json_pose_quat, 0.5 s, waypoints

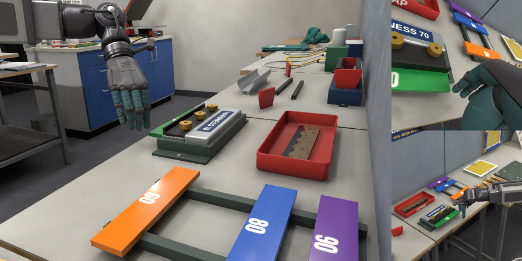R 597 29 55, 0 0 -100, 36 -93 0, 57, tips 15 11 122, 22 82 123, 4 84 123, -12 85 119, -28 86 105. Base. Camera 686 -621 262, 5 94 -35, 100 -7 -4
{"arm": {"position": [0.597, 0.029, 0.055], "rotation": [0.001, 0.983, 0.184, 0.000], "gripper": 0.057, "thumb": [0.015, 0.011, 0.122], "index": [0.022, 0.082, 0.123], "middle": [0.004, 0.084, 0.123], "ring": [-0.012, 0.085, 0.119], "little": [-0.028, 0.086, 0.105]}, "base": [0.000, 0.000, 0.000]}

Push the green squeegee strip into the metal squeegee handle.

{"arm": {"position": [0.594, 0.043, 0.055], "rotation": [0.002, 0.977, 0.214, 0.000], "gripper": 0.058, "thumb": [0.015, 0.010, 0.122], "index": [0.021, 0.084, 0.123], "little": [-0.027, 0.085, 0.106]}}
